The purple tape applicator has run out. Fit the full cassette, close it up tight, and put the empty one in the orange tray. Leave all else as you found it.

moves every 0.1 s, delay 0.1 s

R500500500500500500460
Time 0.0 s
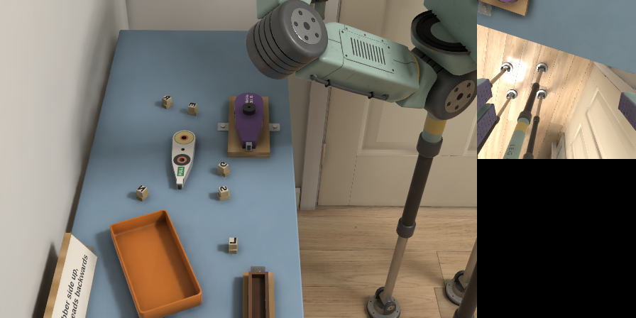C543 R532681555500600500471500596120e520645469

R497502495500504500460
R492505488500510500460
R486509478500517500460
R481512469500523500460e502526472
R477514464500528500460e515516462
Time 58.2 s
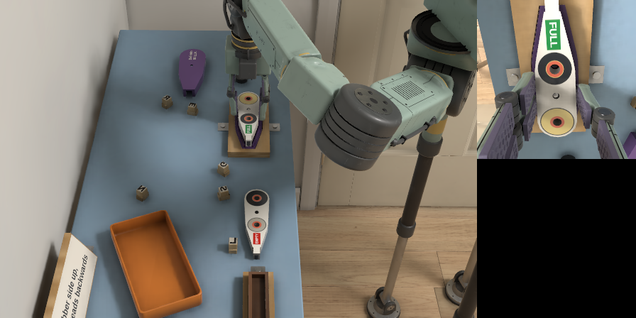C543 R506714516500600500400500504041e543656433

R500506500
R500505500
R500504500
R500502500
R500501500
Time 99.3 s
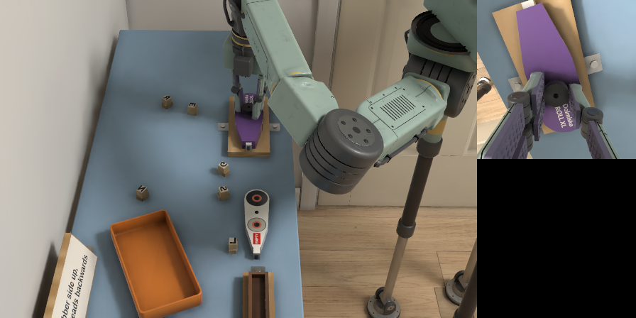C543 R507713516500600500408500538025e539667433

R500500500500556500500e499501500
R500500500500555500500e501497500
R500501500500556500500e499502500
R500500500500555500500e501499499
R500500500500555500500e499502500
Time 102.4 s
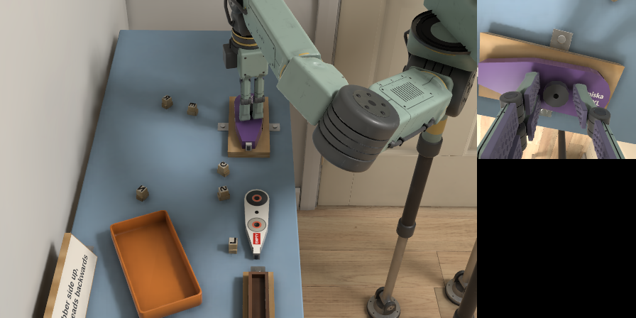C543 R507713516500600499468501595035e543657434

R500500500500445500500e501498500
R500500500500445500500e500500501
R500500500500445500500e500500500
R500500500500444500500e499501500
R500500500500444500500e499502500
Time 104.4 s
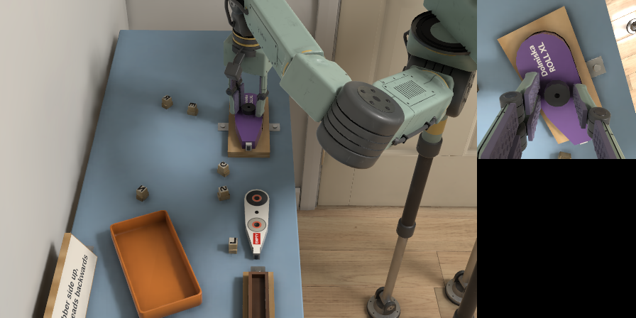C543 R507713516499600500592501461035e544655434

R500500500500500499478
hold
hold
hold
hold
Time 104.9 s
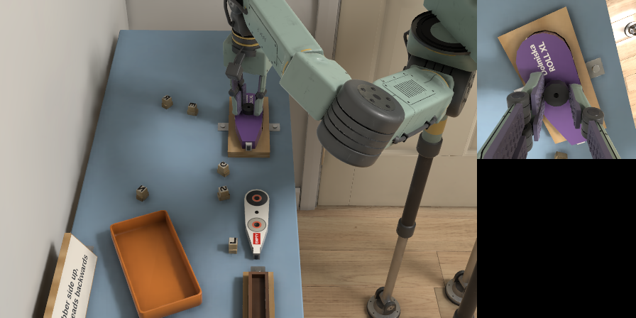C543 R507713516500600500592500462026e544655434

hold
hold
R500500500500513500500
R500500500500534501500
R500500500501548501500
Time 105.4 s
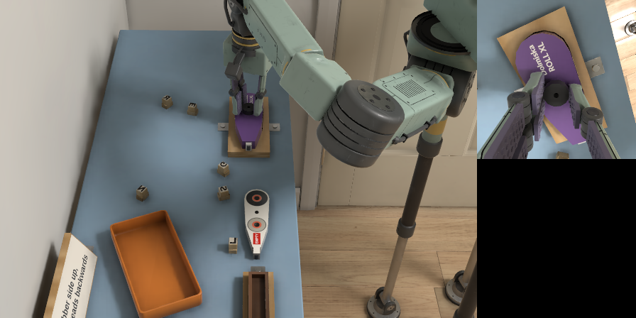C543 R507713516500600500590500456025e544656434

R499500500501551500500e489527497
R499500500500550500500
R500501500500550500500e494513500
R500501500500551500500e498506499
R499500500501552500500e501501499
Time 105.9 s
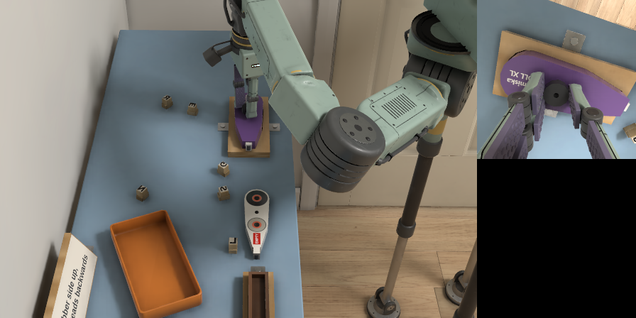C543 R507713516500600500520500402025e539666433

R499500500501551500500e501500499
R500501500501550500500e499505499
R500501500501551501500e501502499
R500501500501551500500e500502500
R499500500500551500500e501498500
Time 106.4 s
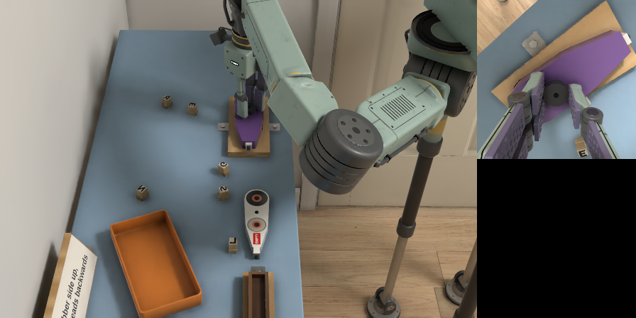C543 R507713516500600500432500427025e539667433

R499501500500552500500e500501499
R500501500500551500500e500498501
R500501500500551500500e498504500
R499501500500551500500e500499500
R499501500500552500500e499502500
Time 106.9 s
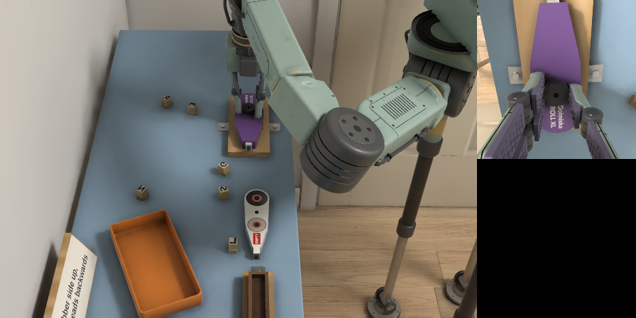C543 R507713516500600500401500513025e539667433

R499501500500552500500e501497500
R499501500500551500500e499502500
R499501500500543500500e497507500
R499501500500532500500e501497500
R499501500500524500500e504490500
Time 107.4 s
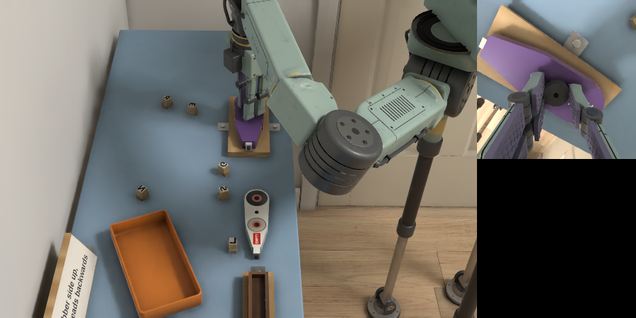C543 R507713516500600500449500586025e538668433

R500501500500521500500
R500501500500521500500
R499501500500522500500e497505501
R499501500500518500500e501495501
R500500500500496500500e500500500
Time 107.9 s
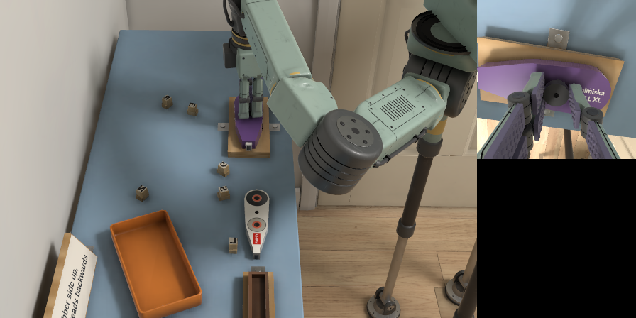C543 R507713516501600500488500599025e538668433

hold
hold
R500500500500499500500
hold
R500500500500499500535
hold
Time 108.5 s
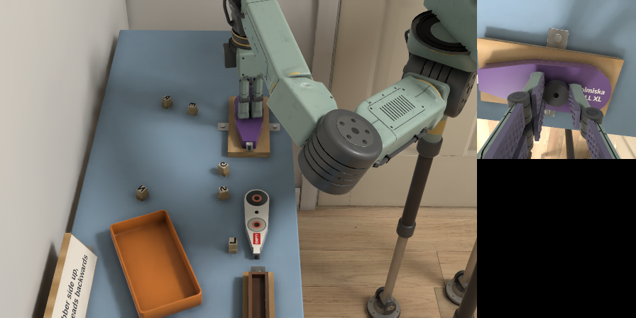C543 R507713516500600500486500599025e538668433

R500499500
hold
R500497499
R500491496500498500500
R501486489500493500500
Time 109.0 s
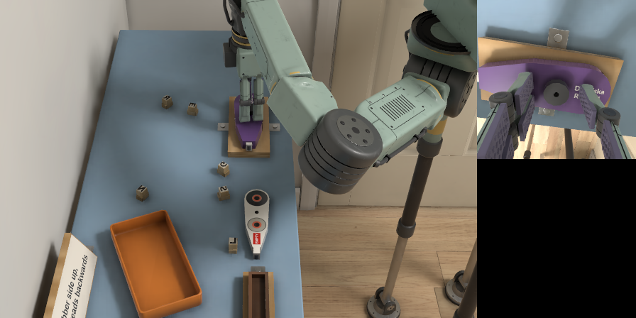C543 R507712516500600500485500599053e538667433

R502485474500483500500
R502488460500475500500
R503493450500469500500
R503498447500467500500
R504500445499465500500
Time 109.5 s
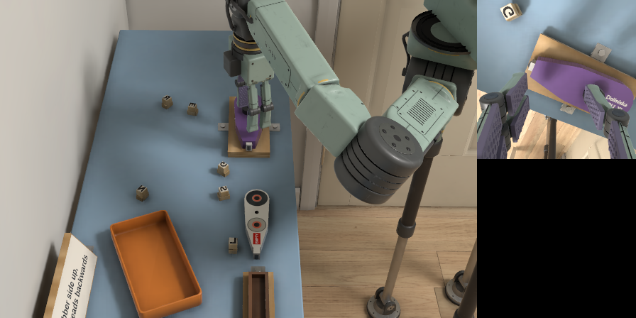C543 R508706500500600500453500588060e553665425

R503500447499466500500
R503500447499466500500
R503501446500465500500
R503502451500468500500
R502505457499473500500
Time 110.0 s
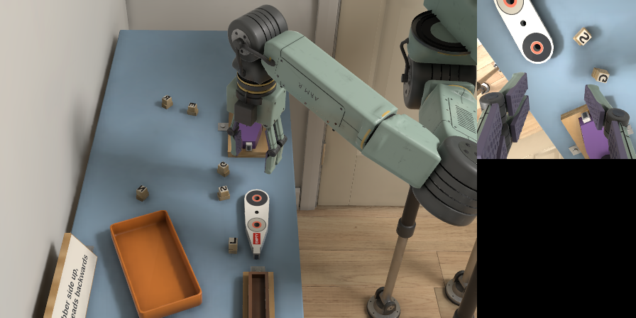C543 R509706471500600501409500541060e579666416

R502509465499478500500e523499499
R502513474499484500500e518501499
R501514486500491500500
R500513495500496500500
R500508499
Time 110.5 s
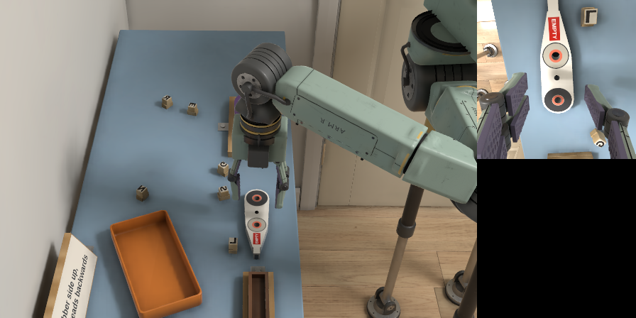C543 R510711455500600501400500506060e590667415

hold
hold
R499506500
R499511500
R500513500500501500500
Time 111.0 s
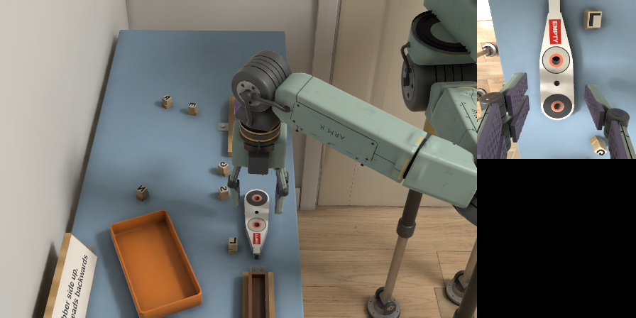C543 R510714454500600500400500505060e591668415

R500512500
R500511499
R500509500
R500505500
hold
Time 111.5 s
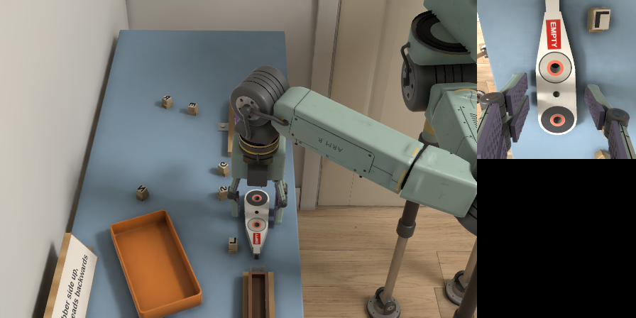C543 R510720454500600500400500506060e591671414

hold
hold
R500500500500500500476
hold
hold
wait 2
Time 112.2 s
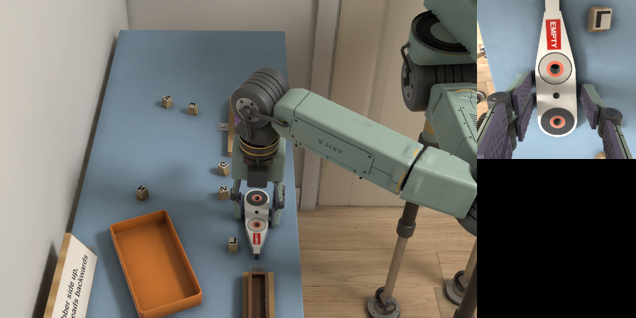C543 R510721454500600500400500506047e591672414

hold
hold
hold
R500494500
R500485500
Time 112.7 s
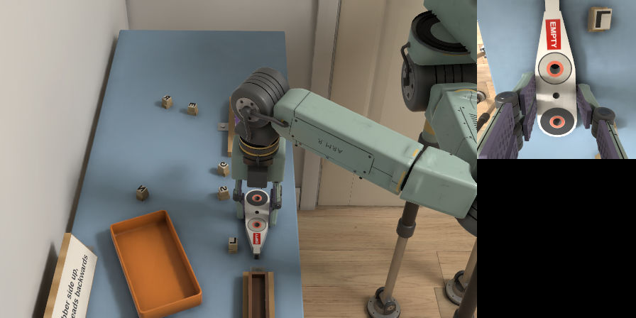C543 R510721454500600500400500506041e591672414

R498473499500499500500
R494463497
R483465492500496500500
R468476484499492500500
R457489478500489499500
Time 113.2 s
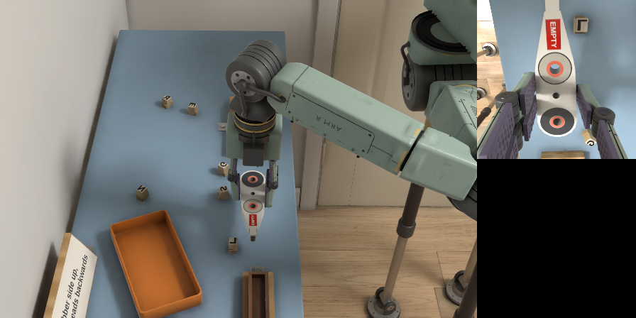C543 R507706452500600500400500503041e588664416

R452496475500488500500
R453500475499488501500
R452501475499488501500
R455502477499488501500
R459505479499489501500
